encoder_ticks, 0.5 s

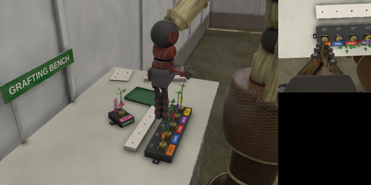R joints -72 16 28 83 0 52 54, 214 580 173, -1 0 -100, 30 -95 0, 1. Torso joints 247. Base. Camera -208 1210 669, 56 -68 -48, -77 -63 -1
1225,2234,2369,2992,2051,2644,2668,1,247,0,0,2048

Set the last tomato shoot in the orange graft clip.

1224,2239,2376,2994,2047,2625,2672,16,247,0,0,2048
